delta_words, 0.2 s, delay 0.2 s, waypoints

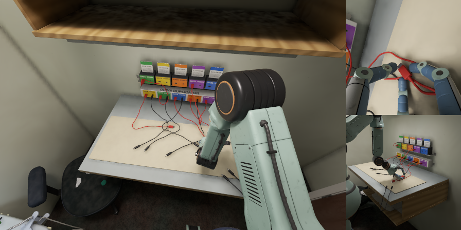R 208 708 418, 28 64 72, -23 77 -59, 25, tips 0 -21 146, 17 11 146, -18 9 146. Base. Head 8 50. Camera 1555, 0 76 64, 100 0 0

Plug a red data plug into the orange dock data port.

R down 5 tipaway 0 open 11t500500500i501508501m497514502
